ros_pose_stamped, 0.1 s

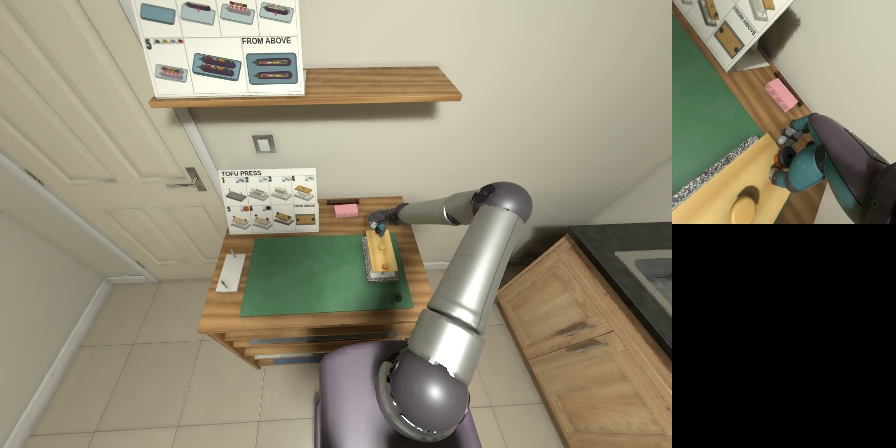R 648 -58 113, -2 -1 -100, 93 36 -2, 39, tips 15 20 125, 23 74 125, 7 74 125, -10 40 66, -21 39 60. Base. Camera 20 149 934, 63 -3 -77, -5 -100 0
pose: {position: {x: 0.6480, y: -0.0583, z: 0.1132}, orientation: {x: -0.568, y: -0.823, z: 0.009, w: 0.005}}
gripper: {position: 0.0391}
thumb: {thumb_x: 0.0150, thumb_y: 0.0198, thumb_z: 0.1246}
index: {index_x: 0.0234, index_y: 0.0741, index_z: 0.1251}
middle: {middle_x: 0.0067, middle_y: 0.0737, middle_z: 0.1253}
ring: {ring_x: -0.0098, ring_y: 0.0399, ring_z: 0.0657}
little: {little_x: -0.0211, little_y: 0.0393, little_z: 0.0596}
base: {forward: 0.0000, left: 0.0000, turn_left: 0.000}

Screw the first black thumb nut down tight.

pose: {position: {x: 0.6519, y: -0.0655, z: 0.1179}, orientation: {x: -0.420, y: -0.907, z: 0.001, w: 0.001}}
gripper: {position: 0.0388}
thumb: {thumb_x: 0.0147, thumb_y: 0.0192, thumb_z: 0.1246}
middle: {middle_x: 0.0067, middle_y: 0.0735, middle_z: 0.1252}
ring: {ring_x: -0.0098, ring_y: 0.0398, ring_z: 0.0656}
little: {little_x: -0.0208, little_y: 0.0393, little_z: 0.0598}
base: {forward: 0.0000, left: -0.0001, turn_left: 0.000}
